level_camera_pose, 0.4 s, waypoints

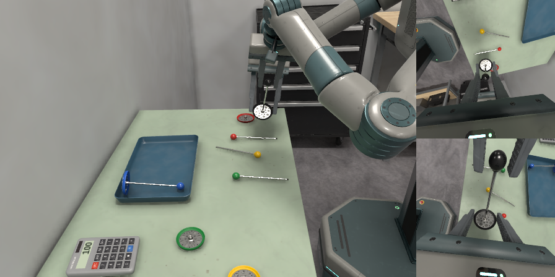R 144 500 984, -16 91 -39, -98 -11 15, 66. L 149 379 918, -2 87 50, -99 -10 13, 33. Camera 609, -4 52 85, 100 7 0
R536625496484591461402489515066 L537595479498587550401490513033

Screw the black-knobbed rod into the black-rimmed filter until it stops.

R536625496483591462402488515057 L537595479498587550402507483033
